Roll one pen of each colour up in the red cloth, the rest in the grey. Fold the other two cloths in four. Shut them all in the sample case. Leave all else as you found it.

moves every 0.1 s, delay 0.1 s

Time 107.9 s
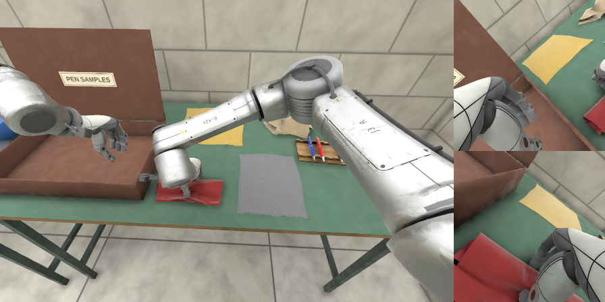C543 R467639355500600500505500600022t515523622i517576624m507547581r489543572e541548346 L419602355500600500482500402025t515470635i525429635m507429635r489428631e354539269

Ri501495500
Ri501494500
hold
Ri501494499
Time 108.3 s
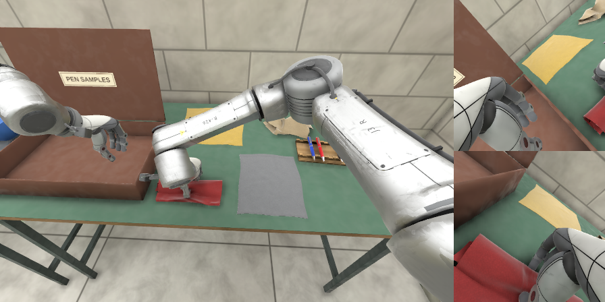C543 R467639355500600500505500600023t515521622i518573624m507547581r489543572e541548346 L419602355500600500482500402025t515470635i525429635m507429635r489428631e354539268

Rt500501500i500498499
Rt500504500i500495498m500500499r500500499
Rt500508499i501492497m500500496r500500497
Rt501509499i502490497
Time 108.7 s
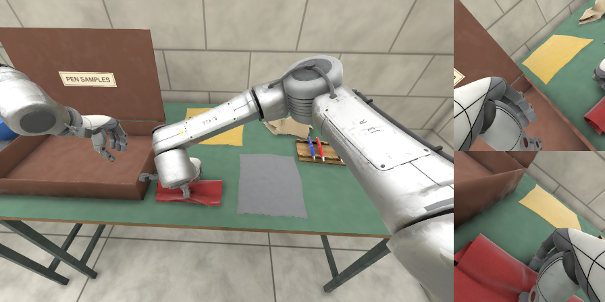C543 R467639355500600500505500600023t515521622i517573624m507547580r489543571e541548346 L419602355500600500482500402025t515470635i525429635m507429635r489428631e354539268

Rt501509499m500500497r500500497
Rt500508499m500500497r500500497
Rt500508499m500500497r500500497
Rt500509499m500500497r500500497
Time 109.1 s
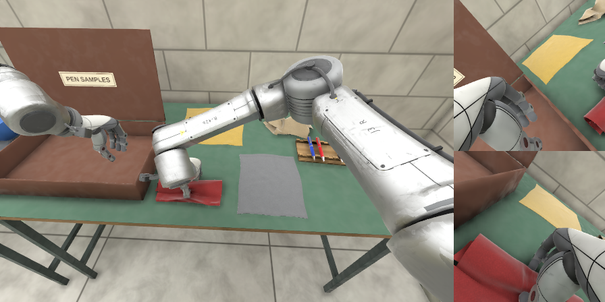C543 R467639355500600500505500600022t515521622i518573624m507547575r489543567e541548346 L419602355500600500482500402025t515470635i525429635m507429635r489428631e354539268

Rt500509499m500500497r500501497
Rt500509499m500500497r500501497
Rt500509499m500500497r500501497
Rt500509499m500500497r500501497
